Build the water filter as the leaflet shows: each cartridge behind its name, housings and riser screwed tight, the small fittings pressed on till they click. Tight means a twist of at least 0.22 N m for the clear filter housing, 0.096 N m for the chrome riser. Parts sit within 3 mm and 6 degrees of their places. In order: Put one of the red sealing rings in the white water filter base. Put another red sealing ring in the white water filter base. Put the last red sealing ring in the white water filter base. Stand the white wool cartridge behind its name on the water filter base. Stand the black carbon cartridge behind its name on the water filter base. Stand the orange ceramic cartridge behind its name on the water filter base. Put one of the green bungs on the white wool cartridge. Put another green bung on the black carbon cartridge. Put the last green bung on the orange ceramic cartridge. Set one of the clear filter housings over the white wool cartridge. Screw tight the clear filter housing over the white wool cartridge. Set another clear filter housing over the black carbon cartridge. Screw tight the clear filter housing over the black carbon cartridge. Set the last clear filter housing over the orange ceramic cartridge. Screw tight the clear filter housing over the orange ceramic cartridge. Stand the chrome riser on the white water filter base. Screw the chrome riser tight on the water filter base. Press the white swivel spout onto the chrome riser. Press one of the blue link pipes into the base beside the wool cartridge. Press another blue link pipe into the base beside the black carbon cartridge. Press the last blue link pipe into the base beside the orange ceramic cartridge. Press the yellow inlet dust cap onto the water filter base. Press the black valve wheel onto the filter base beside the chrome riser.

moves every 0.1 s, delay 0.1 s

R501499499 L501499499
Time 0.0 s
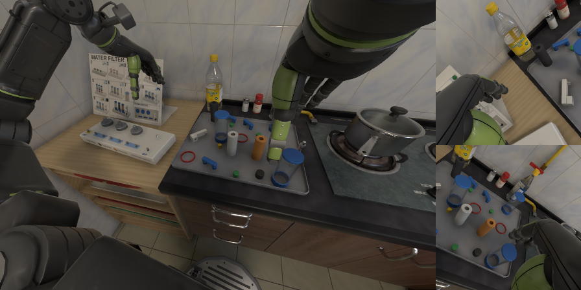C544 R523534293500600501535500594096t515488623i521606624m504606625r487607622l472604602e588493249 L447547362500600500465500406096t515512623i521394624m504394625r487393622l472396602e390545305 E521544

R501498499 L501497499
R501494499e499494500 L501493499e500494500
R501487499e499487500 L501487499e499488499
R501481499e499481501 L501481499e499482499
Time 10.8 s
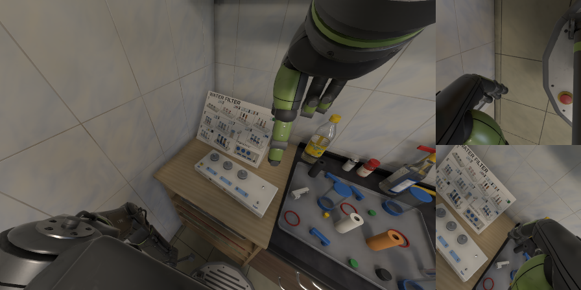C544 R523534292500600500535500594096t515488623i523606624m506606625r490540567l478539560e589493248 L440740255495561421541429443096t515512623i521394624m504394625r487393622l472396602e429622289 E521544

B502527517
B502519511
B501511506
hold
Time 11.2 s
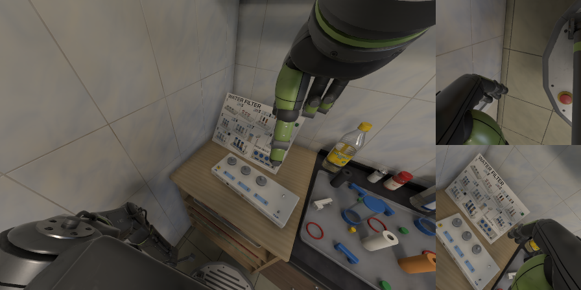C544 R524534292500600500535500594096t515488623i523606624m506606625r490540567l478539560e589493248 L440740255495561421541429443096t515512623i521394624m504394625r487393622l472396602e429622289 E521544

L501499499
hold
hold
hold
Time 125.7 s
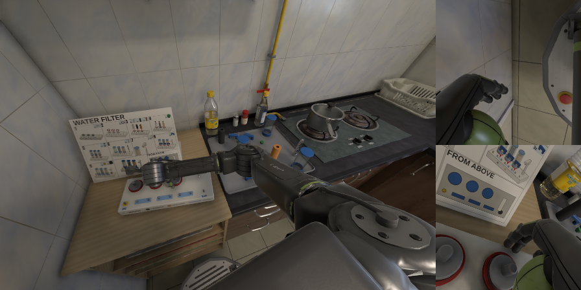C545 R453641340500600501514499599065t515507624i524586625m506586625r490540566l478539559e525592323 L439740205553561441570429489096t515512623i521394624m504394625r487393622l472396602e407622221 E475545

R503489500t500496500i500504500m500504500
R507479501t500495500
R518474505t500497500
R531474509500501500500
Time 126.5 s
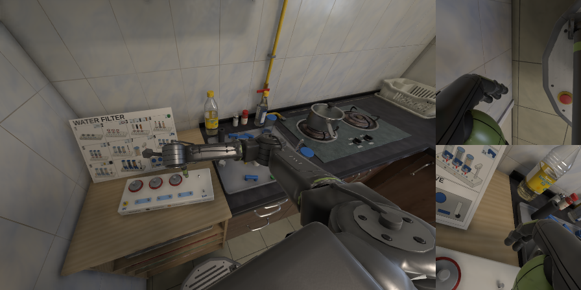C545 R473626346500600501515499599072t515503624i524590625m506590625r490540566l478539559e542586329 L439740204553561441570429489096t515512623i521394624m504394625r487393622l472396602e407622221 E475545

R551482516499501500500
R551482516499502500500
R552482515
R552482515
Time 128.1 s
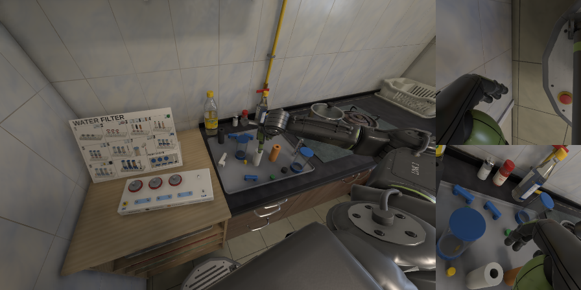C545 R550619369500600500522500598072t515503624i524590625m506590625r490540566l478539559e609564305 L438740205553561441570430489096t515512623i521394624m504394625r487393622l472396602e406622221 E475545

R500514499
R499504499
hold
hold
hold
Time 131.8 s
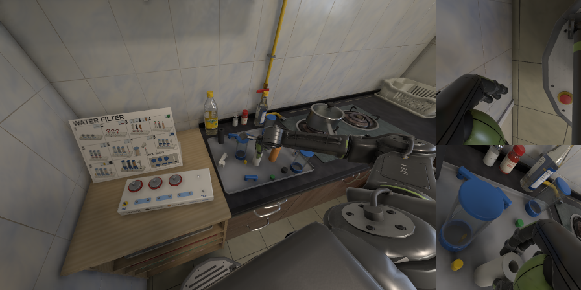C545 R550632369500600500522500598029t515524624i524567625m506569625r490540562l479539556e608567305 L438740205553561441570430489096t515512623i521394624m504394625r487393622l472396602e406622221 E475545

R498461499500496500500i499493498r500500497l500500498
R496452498500494500500t501516496m500491497r500500497l500501498
R492447498500492500500t501518496i499492498m499490497r500501497l500501498
R487447497500490500500t501520495i499491498m499489496l500501498
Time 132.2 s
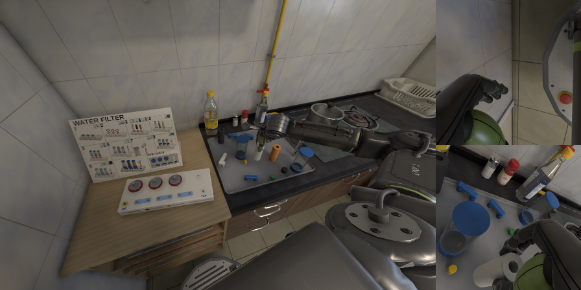C545 R549615369500600500516500599029t515524624i524567625m507568626r490540559l479540553e610562304 L438740205553561441570430489096t515512623i521394624m504394625r487393622l472396602e406622221 E475545

R482449495500488500500
R476451493500487500500r499501499l500501499e492493511
R468457491500485500500l500501499
R461463489500484500500
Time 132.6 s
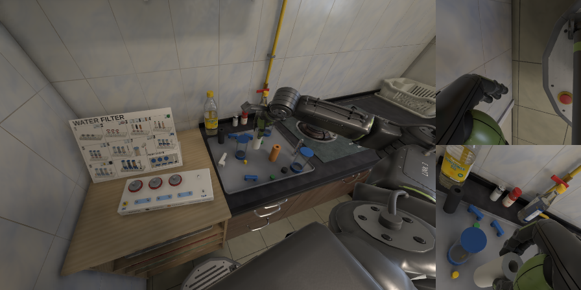C545 R541594367500600500498500600028t515524624i524566625m506568626r490541557l478541552e607560308 L438740205553561441570429489096t515512623i521394624m504394625r487393622l472396602e406622221 E475545

R455472487500483500500r500501499l500501499
R451480486500483500500
R449490485500484500500
R449497485500484500500
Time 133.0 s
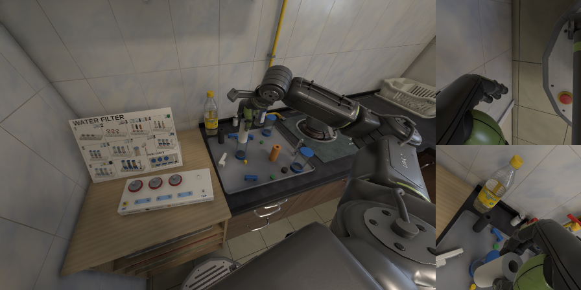C545 R524585362500600500476500597028t515524624i524566625m506568626r490542556l478542551e599561316 L438740205553561441570430489096t515512623i521394624m504394625r487393622l472396602e406622221 E475545

R449503485500485500500e466504522
R449507484500487500500e465505520
R449510484500488500500e465507518
R450512485500488501500
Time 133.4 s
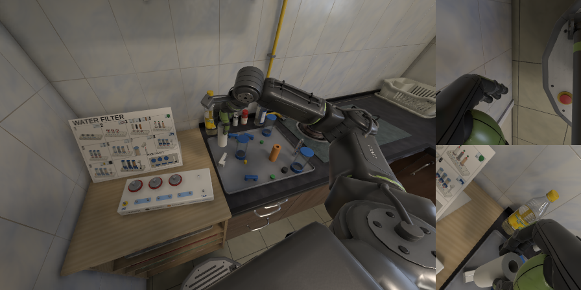C545 R500587356501600500453500588028t515524624i524566625m506568626r490542556l478542551e580564328 L438740204553561441570430489096t515512623i521394624m504394625r487393622l472396602e406622221 E475545

R451514485500488501500
R451514484500489500500
R451514485501489500500
R451513485501489500500
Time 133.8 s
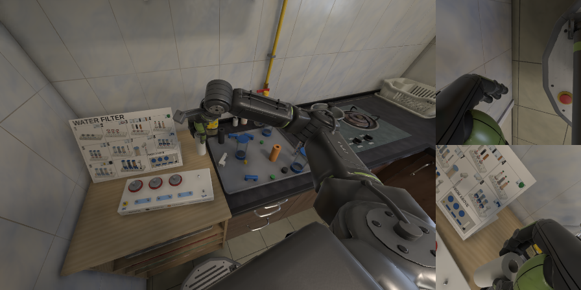C545 R478593350501600500439501579028t515524624i524566625m506568626r490542556l478542551e563568333 L439740204553561441570429489096t515512623i521394624m504394625r487393622l472396602e406622221 E475545

R452514485500490501500
R452514485500490501500e461505502
R452514485501490501500
R452513485501490500500
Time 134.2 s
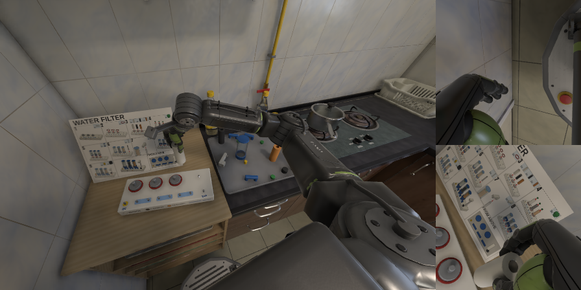C545 R457599345501600500427501568028t515524624i524566625m506568626r490542556l478542551e546571334 L439740204553561441570429489096t515512623i521394624m504394625r487393622l472396602e407622221 E475545

R452514485500491500500
R452513486500491501500
R452513486501491501500
R453513486501492501500
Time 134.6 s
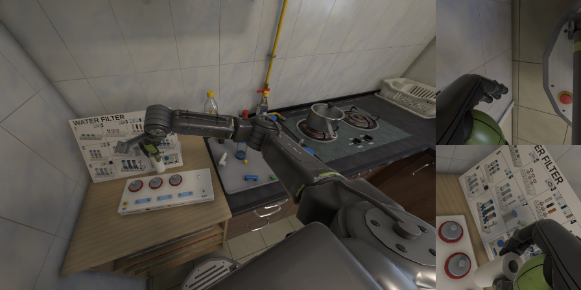C545 R438605340501600499419501559028t515524624i524566625m506568626r490542556l478542551e532573332 L439740204553561441570429489096t515512623i521394624m504394625r487393622l472396602e407622221 E475545

R454512487501493501500e460501485
R457511488501494501500e462498484
R465509490501495501500e468498485
R475506492500497501500e477497488
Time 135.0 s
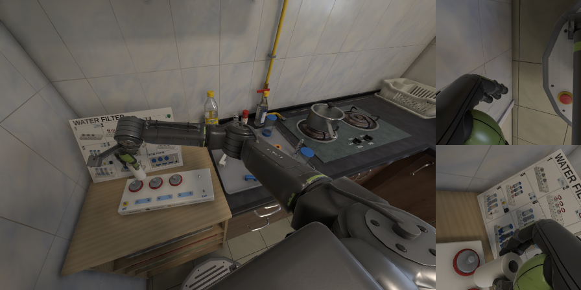C545 R416612334501600500413501549028t515524624i524566625m506568626r490542556l478542551e511573324 L439740204553561441570429489096t515512623i521394624m504394625r487393622l472396602e407622221 E475545

R488502496e488495494
R497499499
R502499501
hold
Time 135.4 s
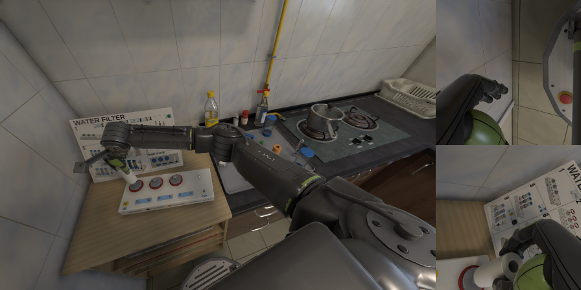C545 R411614332501600500412501547028t515524624i524566625m506568626r490542556l478542551e508572323 L439741205553561441570429489096t515512623i521394624m504394625r487393622l472396602e407622221 E475545

hold
hold
Rt500519494r500501500
R503498500
hold
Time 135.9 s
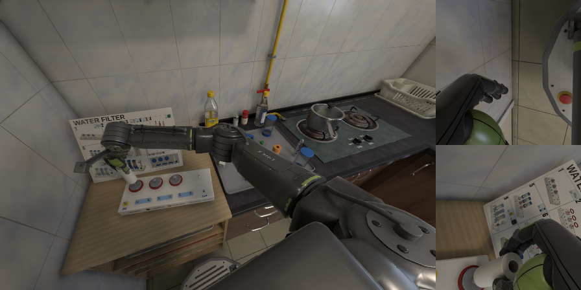C545 R411614332501600500412500547028t515524624i524566625m506568626r490543556l478542551e508572323 L439741204553561441570429489096t515512623i521394624m504394625r487393622l472396602e407622221 E475545

hold
hold
R501499499
R501500498
R501501496e500496501
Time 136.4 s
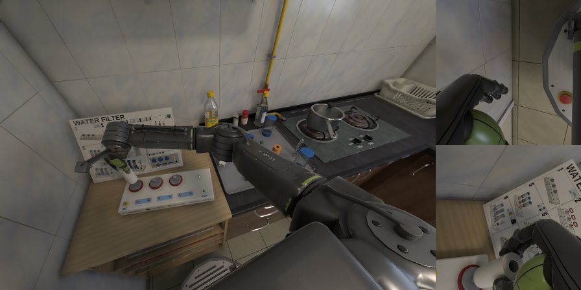C545 R411614332501600500412500547028t515524624i524566625m506568626r490543556l478542551e508572323 L439741204553561441570429489096t515512623i521394624m504394625r487393622l472396602e407622221 E475545

R501502496e500495501
R501502497e500494501
R501503498e500494501
R502504499e500496501
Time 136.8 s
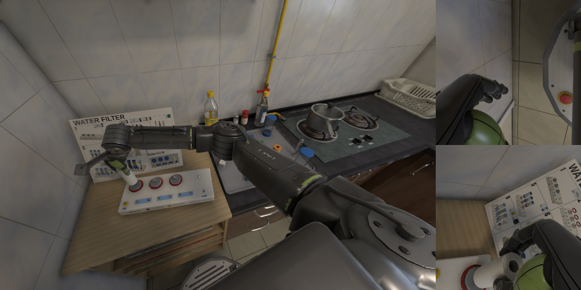C545 R411615331500600500412500547028t515524624i524566625m506568626r490543556l478542551e508570323 L439740205553561441570429489096t515512623i521394624m504394625r487393622l472396602e407622221 E475545

R502503499e500495501
R502503499e500495501
R501503500e499500499
R501504500e500502499
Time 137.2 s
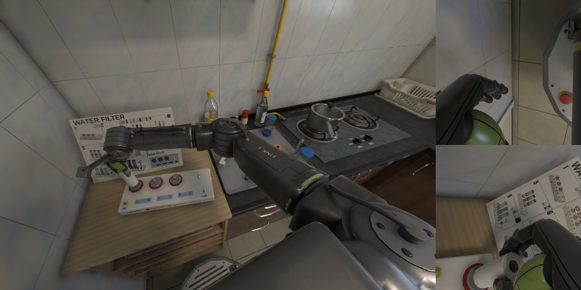C545 R411617331501600500412501547028t515524624i524566625m506568626r490543556l478542551e508568324 L439740204553561441570429489096t515512623i521394624m504394625r487393622l472396602e407622221 E475545

R501504499e500502499
R502504499
R502503499
R502504499
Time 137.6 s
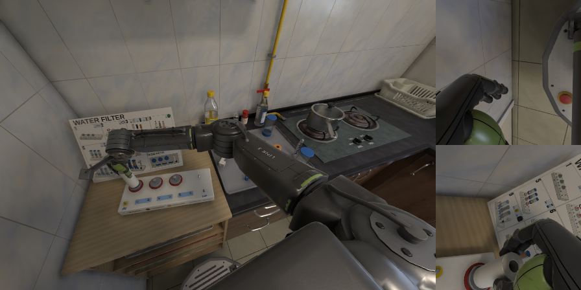C545 R411619331501600500412501547028t515524624i524566625m506568626r490543556l478542551e508569324 L439740204553561441570429489096t515512623i521394624m504394625r487393622l472396602e407622221 E475545

R501504500
R501503500
hold
hold
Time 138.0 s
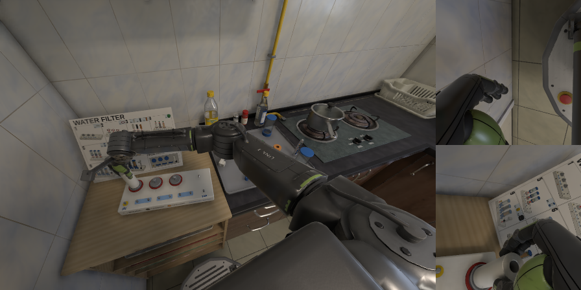C545 R411620331500600500412500547028t514524624i524566625m506568625r490543556l478542551e508570324 L439740205553561441570429489096t515512623i521394624m504394625r487393622l472396602e407622221 E475545

R501499500t502519495i498492497m501490496
hold
hold
hold
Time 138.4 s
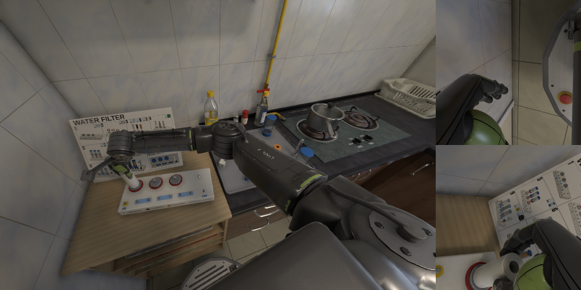C545 R411620331501600500412501547028t515524624i523566625m507568625r490543556l478542551e508570324 L439740205553561441570429489096t515512623i521394624m504394625r487393622l472396602e407622221 E475545

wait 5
Rt502515497i499494499m500492498
R501501499t501505499i500498499m500497499
R502502499t500499500i500501500m500501500
R502503499t500497500i500503500m500503500
Rt500495500i500505500m500505500
Rt500489500i500513500m500512499r500498503l500498503
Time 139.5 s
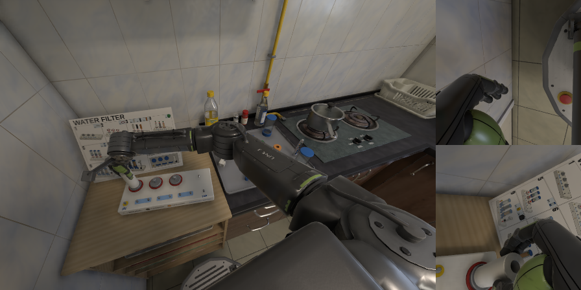C545 R411622331501600500412501547034t515521624i523569625m507571625r490543556l478542551e508570324 L439740205553561441570429489096t515512623i521394624m504394625r487393622l472396602e407622221 E475545

R501498500t500492501m500510500r500497504l500499503
Rm499506500r500498506l501498506
Rm499501500l501500504
Ri500501501l500500503
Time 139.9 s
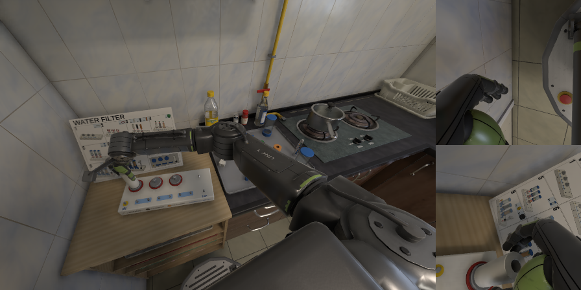C545 R411622331501600500412501547054t514512625i523580625m506581625r490540562l478540556e508570324 L439740205553561441570429489096t515512623i521394624m504394625r487393622l472396602e407622221 E475545

Rr500500502l500500502
Rr500500502
R501496499r500500502
R501487499r500500502l500500501
R502477499
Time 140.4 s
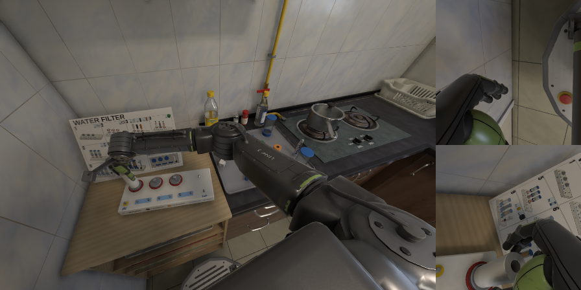C545 R411621331501600500412501547054t514512625i524581626m506581625r490540565l478540558e508570323 L439740204553561441570429489096t515512623i521394624m504394625r487393622l472396602e407622221 E475545

R504473502500501500500l501499501
R508475505500503500500
R517480513500505500500
R527487521500506500500
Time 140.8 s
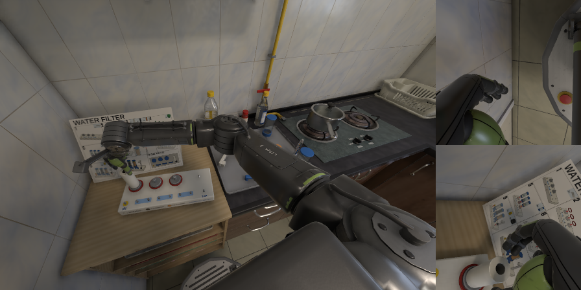C545 R412611332500600500413500549054t515512625i524581626m506581625r490540566l479539560e509565325 L439740205553561441570429489096t515512623i521394624m504394625r487393622l472396602e407622221 E475545

R535492529500507500500e531494515
R540496534500507500500
R543499535500507500500
R543501535500507500500
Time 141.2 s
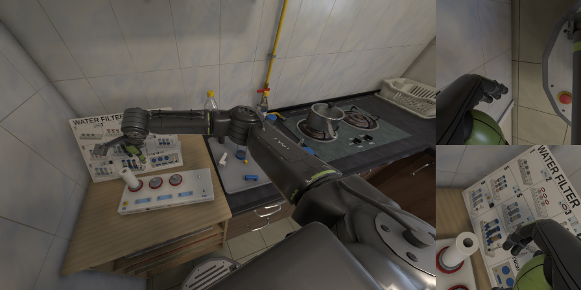C545 R428607345500600500419500558054t515512625i524581626m506581625r490540566l479539560e526563332 L439740205553561441570429489096t515512623i521394624m504394625r487393622l472396602e407621221 E475545

R542502534499508500500
R542502535499509500500e534499506
R543501535500510500500
R542500535500510500500
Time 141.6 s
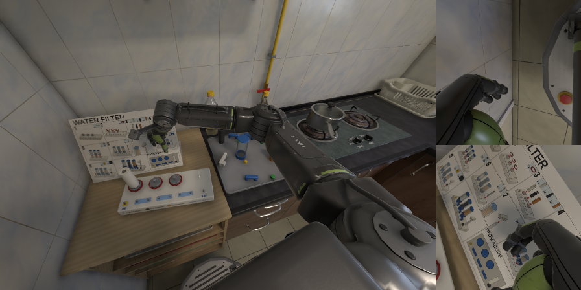C545 R446609360500600500427500568054t515512625i524581626m506581625r490540566l479539560e541564335 L439740204553561441570429489096t515512623i521394624m504394625r487393622l472396602e407622221 E475545

R542502535500510500500
R542501535500510500500
R542502535500510500500
R543502535500510500500e524497499
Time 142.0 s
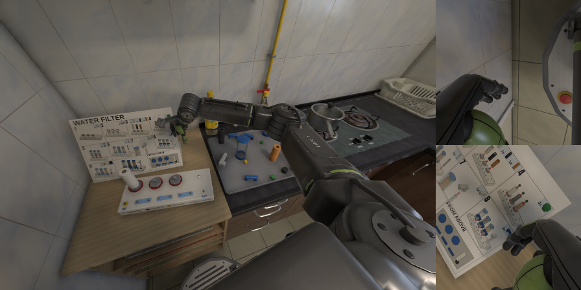C545 R464610376500600500438500578054t515512625i524581626m506581625r490540566l479539560e553565335 L439740204553561441570429489096t515512623i521394624m504394625r487393622l472396602e407622221 E475545

R542501535501510499500
R542500535501510499500
R541501534500510500500
R542503534500509500500
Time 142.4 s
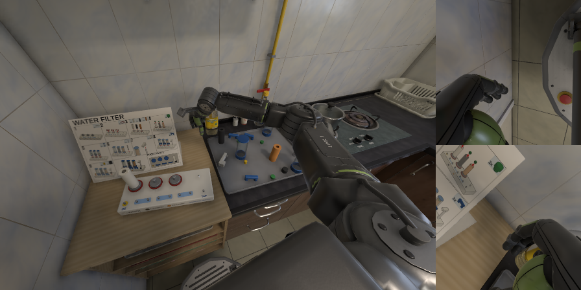C545 R482610391500600500450500587054t515512625i524581626m506581625r490540566l479539560e562564334 L439740204553561441570429489096t515512623i521394624m504394625r487393622l472396602e406621221 E475545

R541506534501508500500
R540509533501508500500e510501497
R536517529500509500500e504504498
R529523523500508500500e499509499
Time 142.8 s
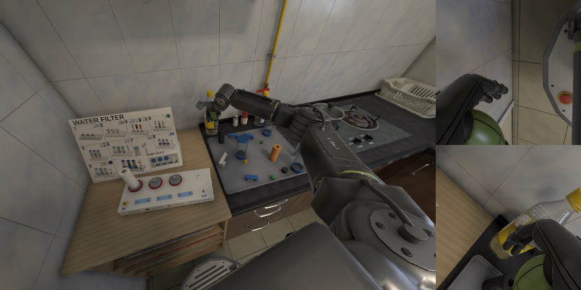C545 R499614405500600500461500592054t515512625i524581626m506581625r490540566l479539560e566565333 L438740204553561441570429489096t515512623i521394624m504394625r487393622l472396602e406622221 E475545

R517526513501506500500e498510499
R508522506501505500500
R502512501
hold
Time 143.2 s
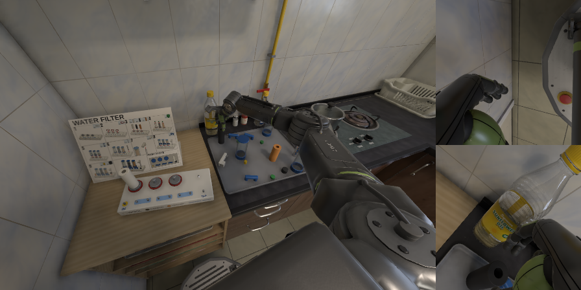C545 R506625411500600500470500595054t515512625i524581626m506581625r490540566l479539560e565569332 L439740204553561441570429489096t515512623i521394624m504394625r487393622l472396602e406622221 E475545

hold
hold
hold
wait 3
R501508497
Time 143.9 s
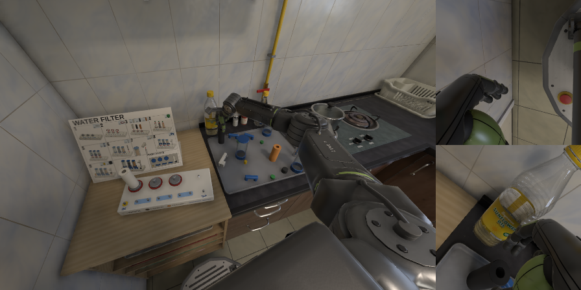C545 R506625411500600500470500595054t515512625i524581626m506581625r490540566l479539560e565569332 L439740204553561441570429489096t515512623i521394624m504394625r487393622l472396602e406622221 E475545

R502517496
R502520496
R501516498
R500509499
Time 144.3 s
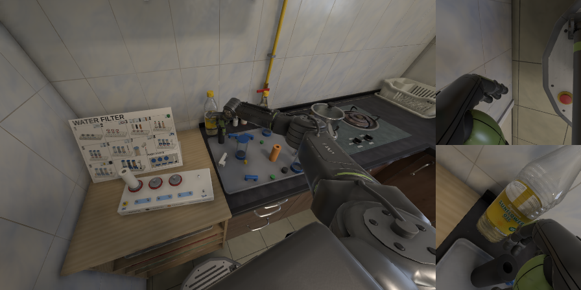C545 R506631410500600500470500595054t515512625i524581626m506581625r490540566l479539560e565572332 L439740204553561441570429489096t515512623i521394624m504394625r487393622l472396602e406622221 E475545

hold
hold
hold
Rt500505499i500495499m500495500
R500499499
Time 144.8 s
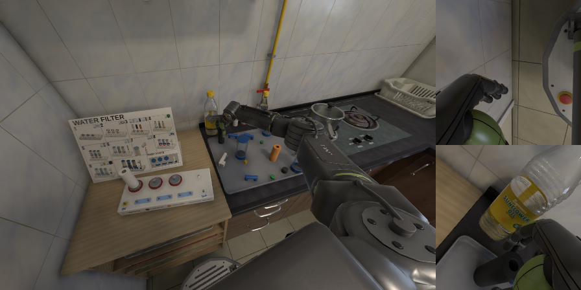C545 R506633410500600500470500595054t515513625i524581626m506581625r490540566l479539560e564573331 L439740204553561441570429489096t515512623i521394624m504394625r487393622l472396602e406622221 E475545

Rt500504500i500495500
Rt500504500i500496500m500496500
Rt500504500i500496500m500496500
Rt500504500i500496500m500496500
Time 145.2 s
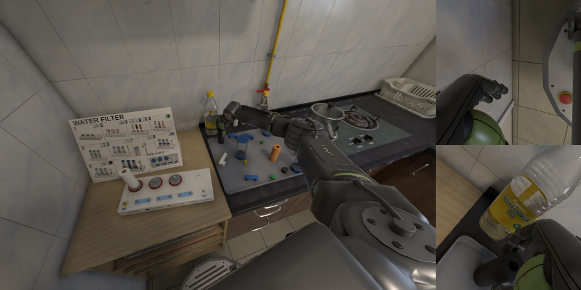C545 R506634410500600500470500595041t515519624i523574625m506574625r490540566l479539560e564573331 L439740204553561441570429489096t515512623i521394624m504394625r487393622l472396602e406622221 E475545

Rt500504500i500496500m500496500
Rt500504500i500496500m500496500
Rt500504500i500496500m500496500
Rt500499500i500496500m500501500
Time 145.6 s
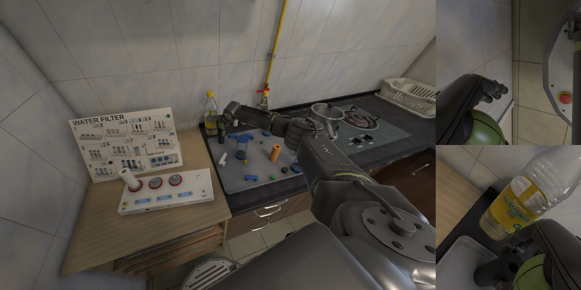C545 R506634410500600500470500595033t515522625i524569625m506570625r490540566l479539560e564573331 L439740204553561441570429489096t515512623i521394624m504394625r487393622l472396602e406622221 E475545

Rt500504499i500499500m500499500
Rt501513497i499497499m500495498r500501498l500500498
Rt502519495i499494498m500492497r500500497
Rt501516496i499493498m500491497r500500497l501500497
